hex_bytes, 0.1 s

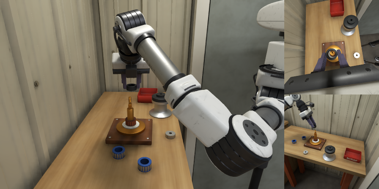R -39 203 635, -4 86 50, 100 1 7, 34. Camera 1249, 0 35 94, 100 1 0

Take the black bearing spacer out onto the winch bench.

744875826800800800FFF
